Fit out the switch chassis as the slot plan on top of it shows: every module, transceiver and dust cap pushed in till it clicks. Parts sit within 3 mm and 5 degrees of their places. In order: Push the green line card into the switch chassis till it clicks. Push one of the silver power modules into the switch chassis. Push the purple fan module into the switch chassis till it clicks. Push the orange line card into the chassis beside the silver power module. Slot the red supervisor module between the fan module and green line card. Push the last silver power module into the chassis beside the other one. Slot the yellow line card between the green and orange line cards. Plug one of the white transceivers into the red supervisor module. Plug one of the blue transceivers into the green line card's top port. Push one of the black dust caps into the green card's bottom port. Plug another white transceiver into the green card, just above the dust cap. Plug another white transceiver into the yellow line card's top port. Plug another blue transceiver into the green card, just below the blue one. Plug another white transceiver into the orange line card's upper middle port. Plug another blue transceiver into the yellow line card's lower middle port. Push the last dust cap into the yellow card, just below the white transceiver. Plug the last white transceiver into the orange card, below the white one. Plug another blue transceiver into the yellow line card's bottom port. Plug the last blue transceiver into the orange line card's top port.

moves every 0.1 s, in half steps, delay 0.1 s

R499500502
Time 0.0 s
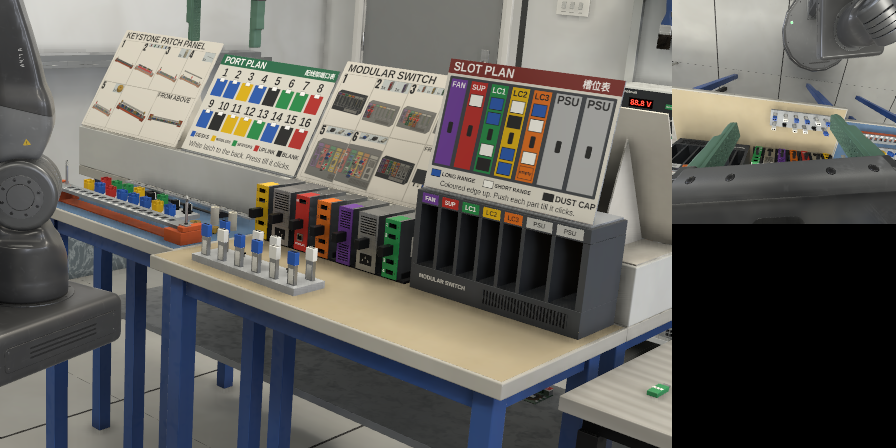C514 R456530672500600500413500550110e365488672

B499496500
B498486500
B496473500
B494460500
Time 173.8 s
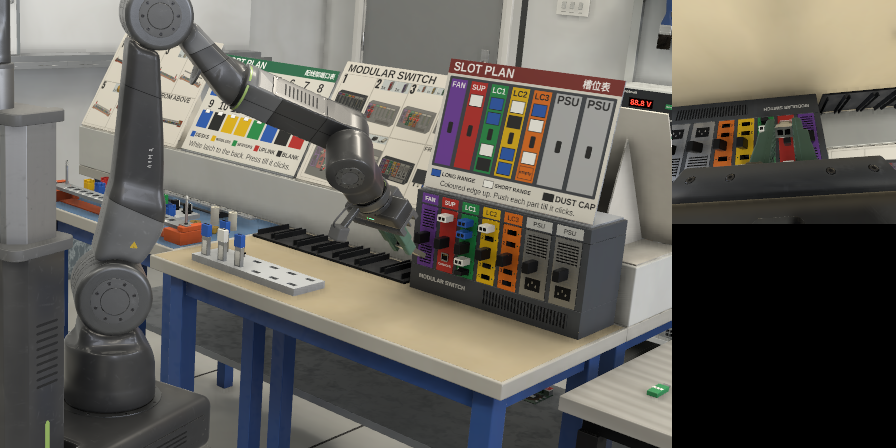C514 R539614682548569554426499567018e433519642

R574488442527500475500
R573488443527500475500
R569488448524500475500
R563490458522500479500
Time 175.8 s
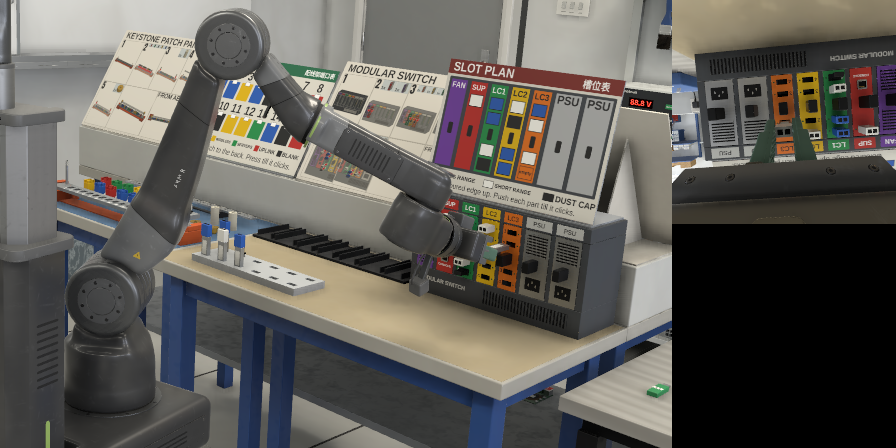C514 R571610671563534569426500567018e463527635

R506498509
R506500509
R505500506
R507498507501500498500
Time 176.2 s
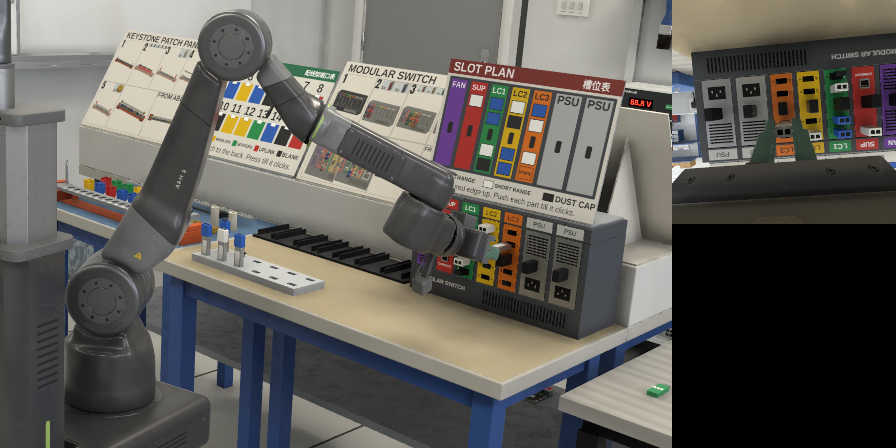C514 R572610672563534570426500567018e464527636

R506498509
R506498509
R506498509
R506498509
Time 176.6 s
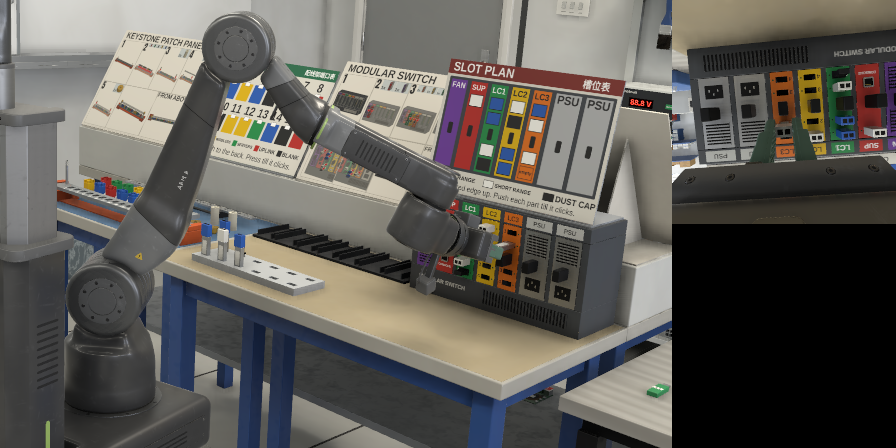C514 R574610674563534570426500567018e465528636

R504498508
R504498508
R506498509
R506498509
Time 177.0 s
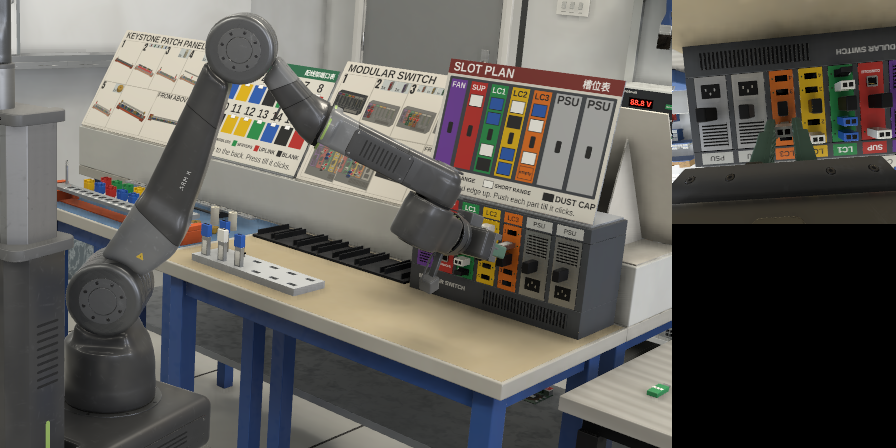C514 R575610676563534570426500567018e466529637

R504498508
R504500508
R506500509
R506500509
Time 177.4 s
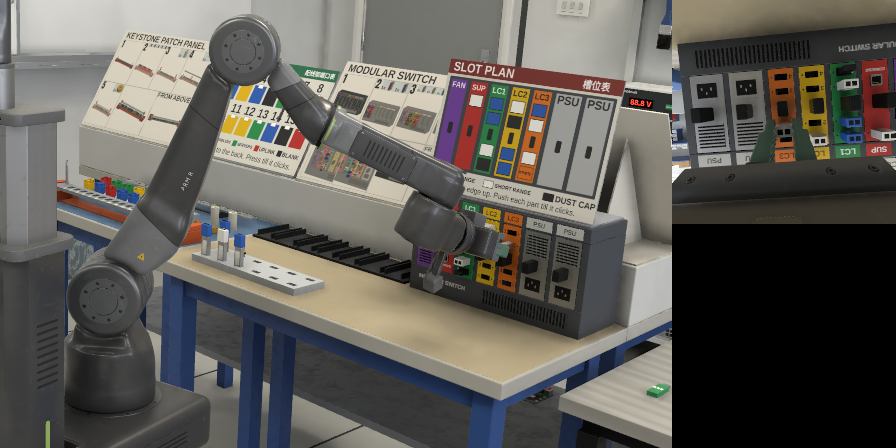C514 R577610677563533570426500567018e467529637

R507498512
R507498512
R507500512
R508500510
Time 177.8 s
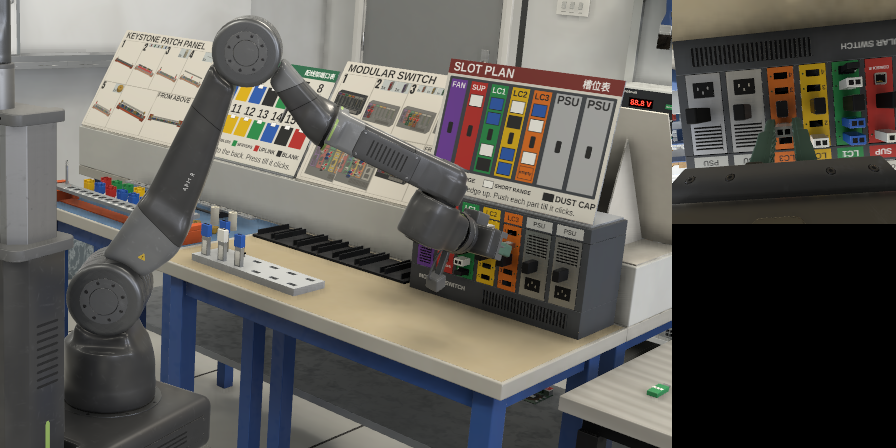C514 R578610679563534570426500567018e468530638

R508500513
R511498515
R511500515
R510500514
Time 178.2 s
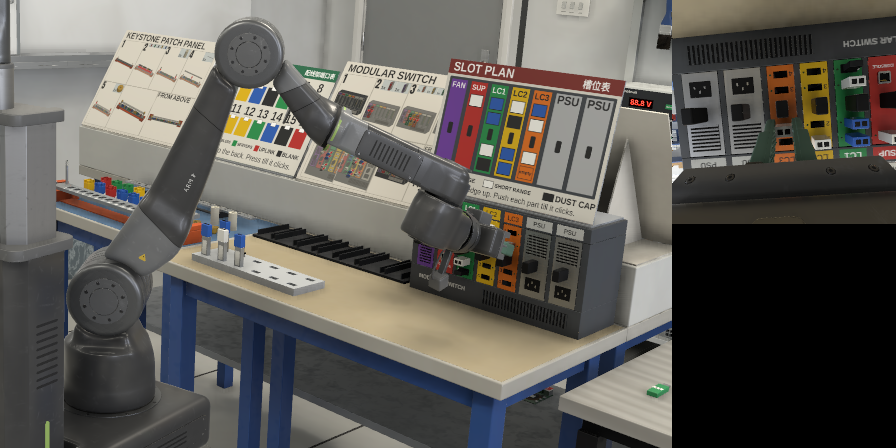C514 R580610680563534570426500567018e469530639

R510500514
R509500516
R510500517
R509500516
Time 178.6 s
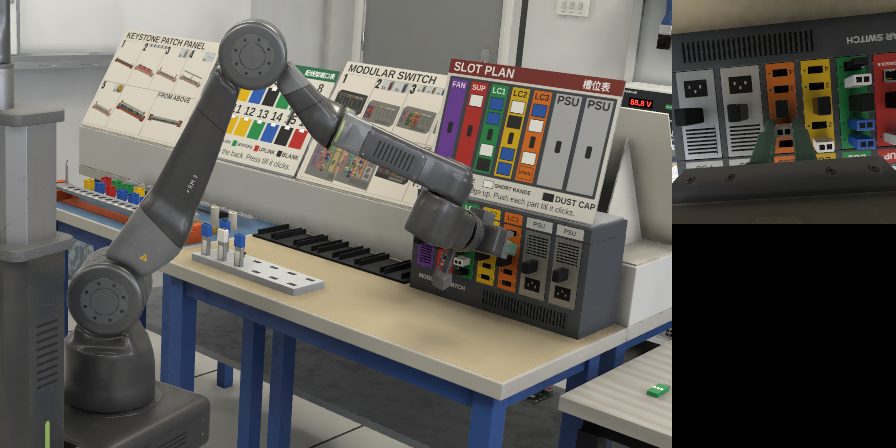C514 R581610682564534570426500567018e470531640

R508500513
hold
hold
R501500506
R499500502500500500514
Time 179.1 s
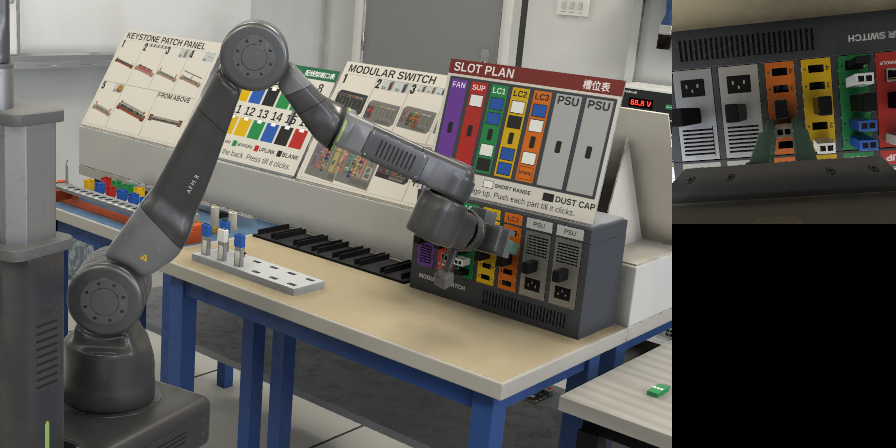C514 R582610683563534570426500567018e471531640

R497500501500500500512
hold
hold
hold
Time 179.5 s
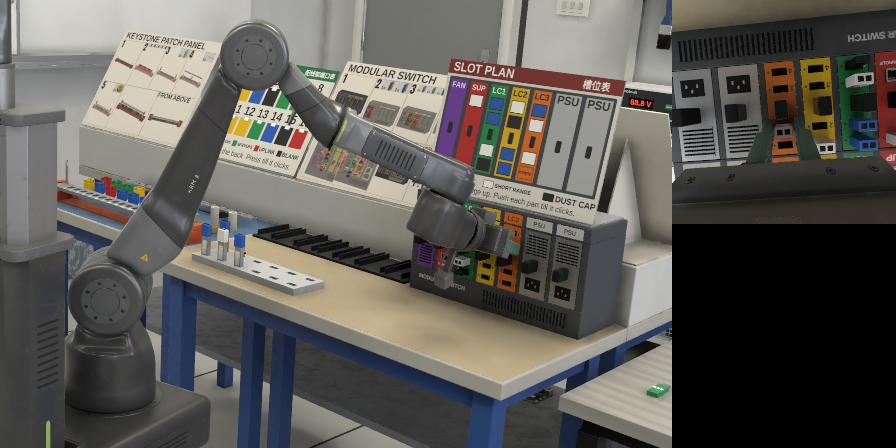C514 R582610683563534570426500567032e471531640

hold
R495498497
R480498479
R463498462
